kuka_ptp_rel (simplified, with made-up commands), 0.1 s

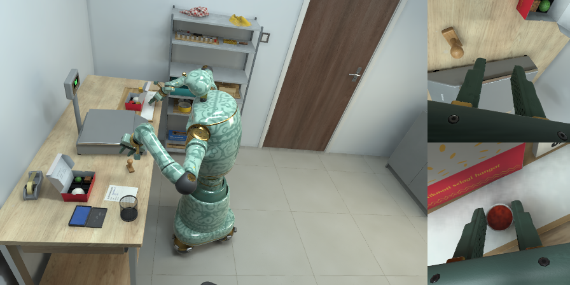R joints -22 99 12 113 -143 40 49, 541 -468 43, 66 -6 -75, -8 -100 1, 31. L joints 115 95 -76 133 -111 92 -68, 432 358 233, 51 -21 -83, 85 22 47, 31. Torso joints 219. Base. Camera 28 1377 1157, -1 -80 -60, -98 -11 15

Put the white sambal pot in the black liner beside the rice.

R: PTP_REL {A1 3.05, A2 -6.61, A3 2.81, A4 1.29, A5 -0.43, A6 7.53, A7 -9.42}
R: GRIP(28.7)
L: PTP_REL {A1 -0.10, A2 -0.16, A3 -0.11, A4 -0.22, A5 -0.06, A6 -0.11, A7 -0.02}
